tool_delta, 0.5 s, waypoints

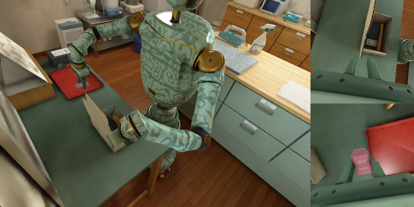R -339 673 770, -6 100 -4, -68 -1 73, 43. L -74 587 381, -32 87 37, 75 -1 66, 26. Base. Camera 785, 9 71 70, 99 -12 0

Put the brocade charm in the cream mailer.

R512306496500502502494 L500500500500500500500 B500500500
